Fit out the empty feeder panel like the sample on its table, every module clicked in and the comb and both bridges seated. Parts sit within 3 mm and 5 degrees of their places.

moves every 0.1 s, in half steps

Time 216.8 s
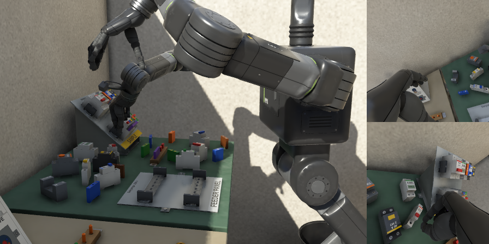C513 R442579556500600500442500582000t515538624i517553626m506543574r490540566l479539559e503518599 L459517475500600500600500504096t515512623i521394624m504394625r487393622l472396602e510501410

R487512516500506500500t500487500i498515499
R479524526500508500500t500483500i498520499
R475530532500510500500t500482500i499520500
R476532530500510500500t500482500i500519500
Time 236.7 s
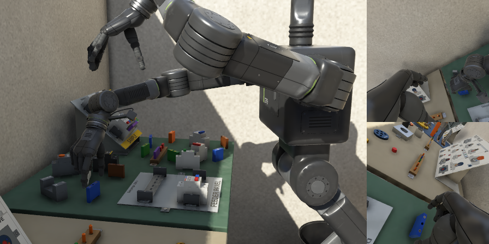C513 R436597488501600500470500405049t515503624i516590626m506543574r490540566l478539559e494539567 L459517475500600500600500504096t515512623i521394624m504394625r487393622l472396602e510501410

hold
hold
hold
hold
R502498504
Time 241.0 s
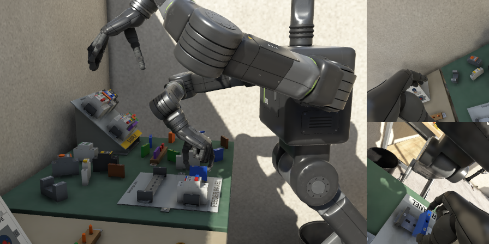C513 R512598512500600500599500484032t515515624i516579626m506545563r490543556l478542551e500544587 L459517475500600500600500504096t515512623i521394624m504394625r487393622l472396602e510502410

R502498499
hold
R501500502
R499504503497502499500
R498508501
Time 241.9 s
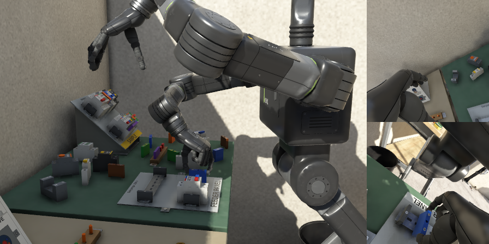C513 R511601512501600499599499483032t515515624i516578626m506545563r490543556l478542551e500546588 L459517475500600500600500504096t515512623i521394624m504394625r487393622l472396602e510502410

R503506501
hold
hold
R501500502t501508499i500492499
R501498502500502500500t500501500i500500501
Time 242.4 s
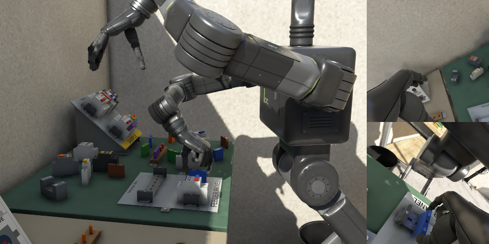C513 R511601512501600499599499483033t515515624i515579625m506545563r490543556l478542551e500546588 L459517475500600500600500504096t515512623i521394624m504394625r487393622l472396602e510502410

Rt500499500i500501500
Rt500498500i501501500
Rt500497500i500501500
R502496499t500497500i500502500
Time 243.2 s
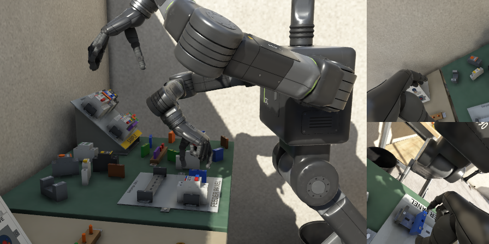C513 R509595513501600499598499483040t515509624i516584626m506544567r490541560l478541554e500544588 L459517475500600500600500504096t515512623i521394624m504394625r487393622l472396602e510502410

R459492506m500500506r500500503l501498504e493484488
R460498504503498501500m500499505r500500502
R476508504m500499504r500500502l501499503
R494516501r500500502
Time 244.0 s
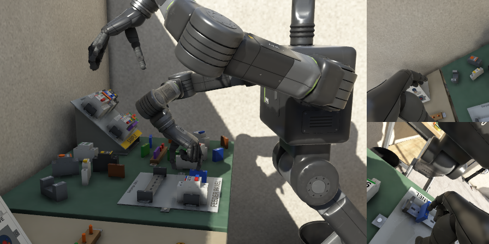C513 R502597513501600500599498484040t515509624i514585625m506543574r490541565l478539559e499543586 L459517475500600500600500504096t515512623i521394624m504394625r487393622l472396602e510501410

R501530502r500499501
R503534501
R503534501
R501534502503500507500
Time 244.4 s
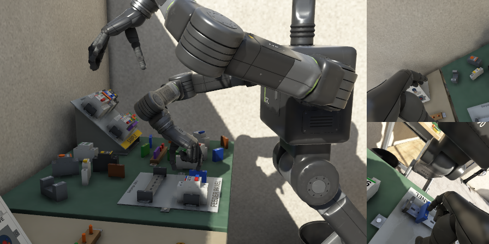C513 R502598513504600499599496484039t515509624i515584624m506543574r490540566l478539560e499545586 L459517475500600500600500504096t515512623i521394624m504394625r487393622l472396602e510502410

hold
hold
R503520501t500499500i501501502
R503508501
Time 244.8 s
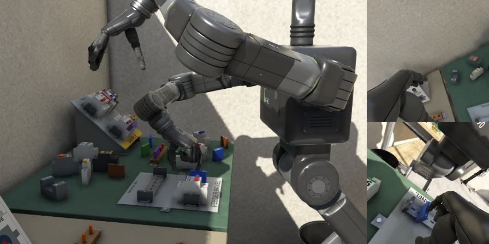C513 R502598513504600499599496485040t515509624i515584625m506543574r490540566l478539560e499545585 L459517475500600500600500504096t515512623i521394624m504394625r487393622l472396602e510502410

R503494501
R499480503501502508500i501503501
R478468505499512507500e499476513
R450464506494526507500i500501499e502476521
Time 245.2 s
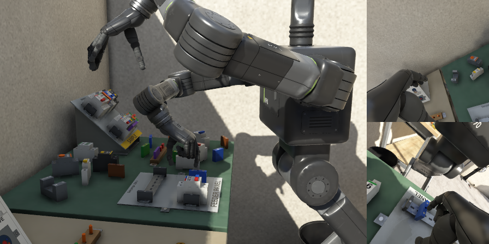C513 R498593514500600499598499479041t515508624i516586626m506543574r490540566l478539560e499542587 L459517475500600500600500504096t515512623i521394624m504394625r487393622l472396602e510502410

R415474510492542506500e506484525
R389486515489552505500e508492525
R376492516487558505500i499500500e509496520
R374490515486560508500e506498515
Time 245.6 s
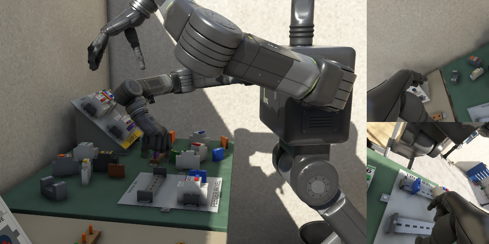C513 R475591516495600491583499444041t515508624i515586625m506543574r490540566l478539560e500540591 L459517475500600500600500504096t515512623i521394624m504394625r487393622l472396602e510502410

R375490514488560512500e504498509
R377490513490560513500e501500502
R377490511492560512500e497494493
R377492511493560514500
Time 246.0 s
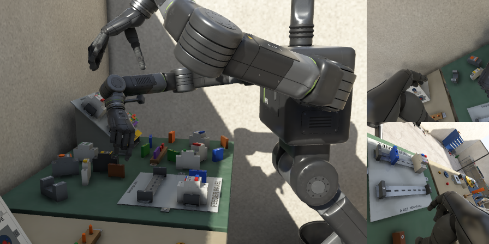C513 R448589519483598490551500414041t515508624i515586626m506543574r490540566l478539560e500539591 L459517475500600500600500504096t515512623i521394624m504394625r487393622l472396602e510502410

R378490510494558516500
R384492508495556515500
R405502506497548514500
R435510501498534512500
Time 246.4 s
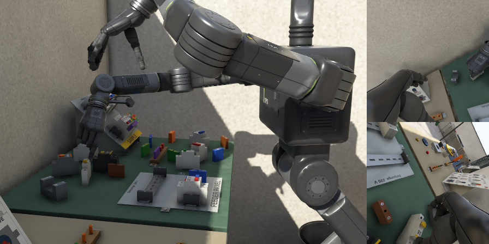C513 R425589522472596495517500401041t515508624i515586626m506543574r490540566l478539560e498539586 L459517475500600500600500504096t515512623i521394624m504394625r487393622l472396602e510502410

R467508499499518507500
R490502498
hold
hold
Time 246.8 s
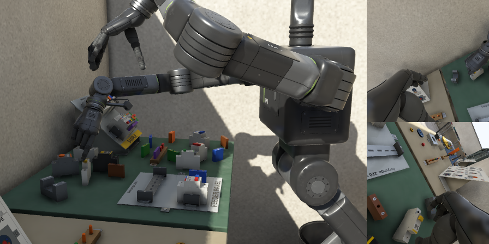C513 R422590521470595496512500401041t515508624i515586626m506543574r490540566l478539560e498540585 L459517475500600500600500504096t515512623i521394624m504394625r487393622l472396602e510502410

hold
hold
hold
R504498498
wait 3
R503510501t500505500i500496500e499498498
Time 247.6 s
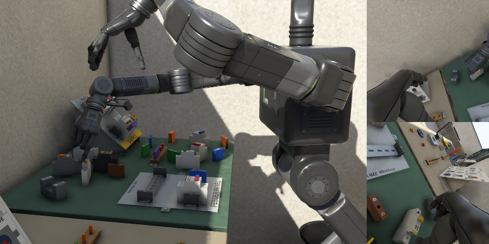C513 R422590521469595496512500401041t515508624i515586626m506543574r490540566l478539560e498540585 L459517475500600500600500504096t515512623i521394624m504394625r487393622l472396602e510502410

R502522504500498500500
R502524504i500496500
R503522501t500503500i500495500
R502516499t500503500
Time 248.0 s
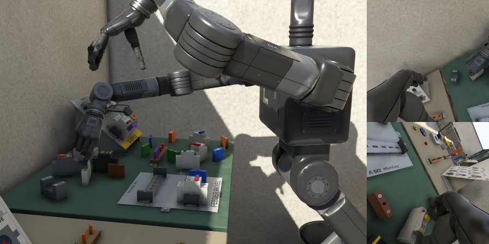C513 R422595522470595496513500401033t515514624i515580626m506543574r490540566l478539560e498541584 L459517475500600500600500504096t515512623i521394624m504394625r487393622l472396602e510502410

R504510498t500503500i500495500
Rt500504500i500495500
Rt500504500i500494500
Rt500504500i500494500
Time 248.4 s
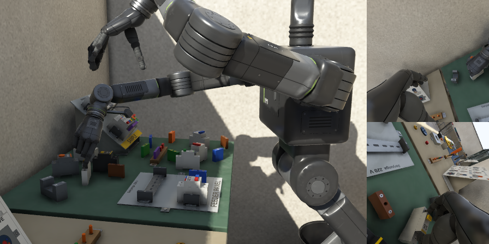C513 R422596522470595496513500401027t515517625i515574626m506543574r490540566l478539560e498542584 L459517475500600500600500504096t515512623i521394624m504394625r487393622l472396602e510502410

Rt500501500i500498500
Rt500506499i501493498m500500499r500500499l501501499
R503494501t501512498i502488497m500500497r500500497l501500497
R503470501t501515498i502485497l501500497
R506444499500498500500m500500497r500500497l501500497
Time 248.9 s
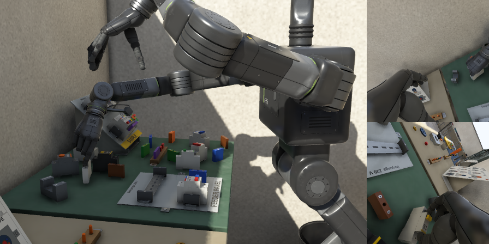C513 R422593522470595496513500401025t515518624i516573625m506543572r490540563l479539557e498541584 L459517475500600500600500504096t515512623i521394624m504394625r487393622l472396602e510502410

R527430491500490500500t501515497m500500497r500500497l501500497
R553436482500478500500m500500497r500500497
R582450472500466500500m500500497r500500497l500500498e508482529
R603466465500456500500e511488530
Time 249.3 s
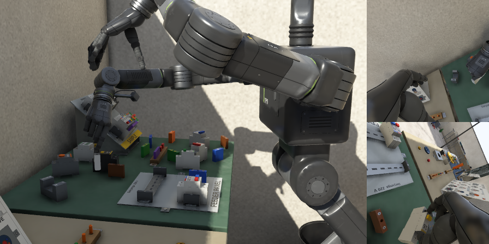C513 R435581517470595491531500405025t515518624i515573625m506543568r490540560l479539554e499536590 L459517475500600500600500504096t515512623i521394624m504394625r487393622l472396602e510502410

R614474462500452500500i501485497m500500497r500501497l500501498e508494523
R615476460500450500500e506498515
R614474460499450498500m500500497e502498506
R615476460499450498500m500501498r499501499l500501499e499500498
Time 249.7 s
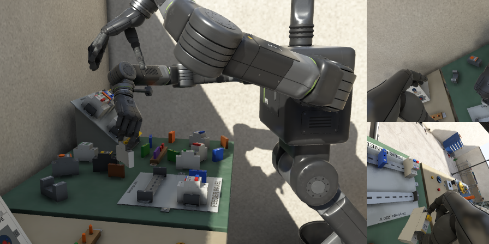C513 R459576509475595481563501422025t515518624i515573625m506544565r490541557l479540552e501535594 L459517475500600500600500504096t515512623i521394624m504394625r487393622l472396602e510502410

R614476460499452498500e497498493
R614476460499452498500e494500485
R613474459499450498500m500501499r500501499l500501499e488494477
R615476458501450497500
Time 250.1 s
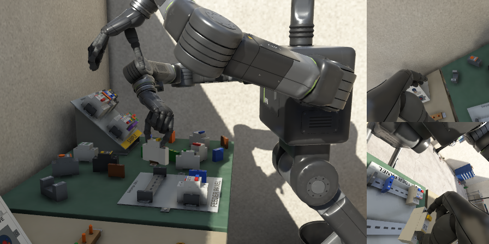C513 R483572500484595473586500449026t515518624i515573625m506545563r490542557l478541551e499534592 L459517475500600500600500504096t515512623i521394624m504394625r487393622l472396602e510502410

R611478459502452499500
R611482459500452500500
R594498466499460498500
R574516475499468498500e491512465
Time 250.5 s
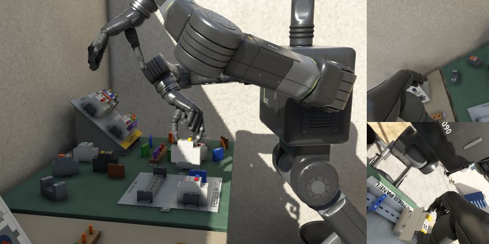C513 R504570492493595470597500478026t515518624i515573625m506545563r490542556l478542551e496535583 L459517475500600500600500504096t515512623i521394624m504394625r487393622l472396602e510502410

R544534486499480498500e497516477
R521542493500492500500
R508530499500498500500
hold
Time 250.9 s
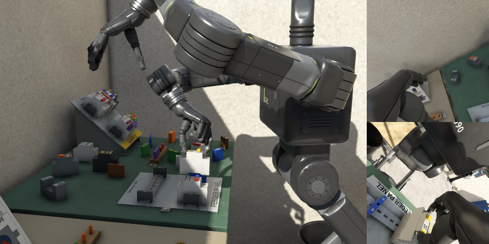C513 R508577490495595470599500484026t515518624i515573625m506545563r490542556l478542551e496538580 L459517475500600500600500504096t515512623i521394624m504394625r487393622l472396602e510502410

hold
R503498501
hold
R501500502
R501502502498498501500
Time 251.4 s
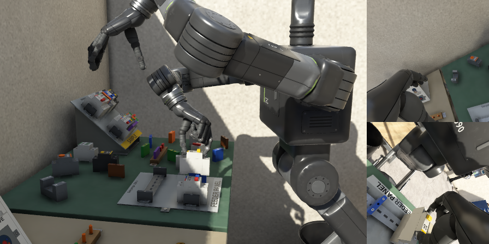C513 R508577490495595469599500484026t515518624i515573625m506545563r490542556l478542551e496539580 L459517475500600500600500504096t515512623i521394624m504394625r487393622l472396602e510501410

R502518504
R503542503
R503558501
R501564502
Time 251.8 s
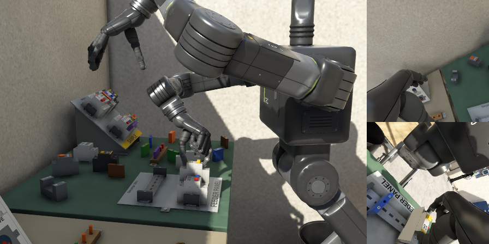C513 R508587491495595469599500485026t515518624i515573625m506545563r490542556l478542551e497543581 L459517475500600500600500504096t515512623i521394624m504394625r487393622l472396602e510502410

R502554499e504522500
R501536497
R500522496
R501524497500502500500
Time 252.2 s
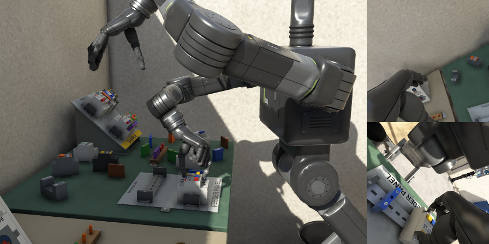C513 R508595490495595469599500485026t515518624i515573625m506545563r490542556l478542551e498547580 L459517475500600500600500504096t515512623i521394624m504394625r487393622l472396602e510502410

R501528497
R501534497
R501534497
R500532496
